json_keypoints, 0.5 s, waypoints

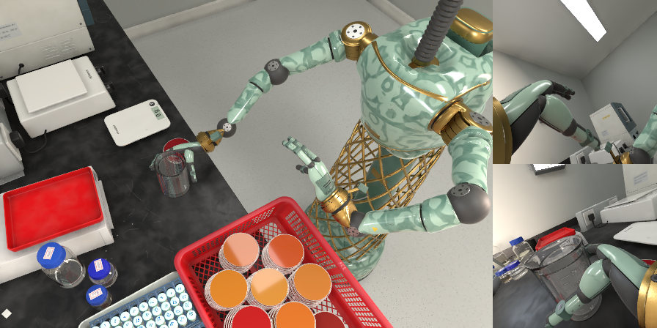R 646 -202 56, 71 59 -38, 64 -77 1, 81, tips 13 -24 96, 18 101 97, 3 101 99. L 420 19 249, 12 -96 -24, -27 20 -94, 81, tips 13 11 103, 18 -89 104, 3 -89 105. Camera 790 386 927, -32 -48 -82, -85 52 2
{"right": {"points": [560.5, -272.9, 100.8, 613.9, -163.4, 54.9, 678.5, -240.6, 56.3], "thumb": [12.8, -23.8, 96.2], "index": [17.6, 101.2, 97.1], "middle": [3.2, 100.9, 98.9]}, "left": {"points": [404.8, 134.5, 278.4, 406.2, 29.4, 201.7, 433.4, 8.9, 296.4], "thumb": [12.7, 10.7, 103.1], "index": [18.0, -89.4, 104.1], "middle": [2.9, -89.4, 105.0]}}

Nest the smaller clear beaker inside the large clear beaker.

{"right": {"points": [549.8, -282.8, 106.7, 603.3, -173.4, 60.9, 667.8, -250.6, 62.3], "thumb": [13.3, -30.4, 89.0], "index": [17.6, 109.7, 89.3], "middle": [3.3, 110.7, 90.7]}, "left": {"points": [405.7, 134.4, 278.8, 407.1, 29.3, 202.1, 434.2, 8.8, 296.8], "thumb": [12.8, 10.5, 103.2], "index": [17.9, -89.7, 104.0], "middle": [3.0, -89.8, 105.5]}}
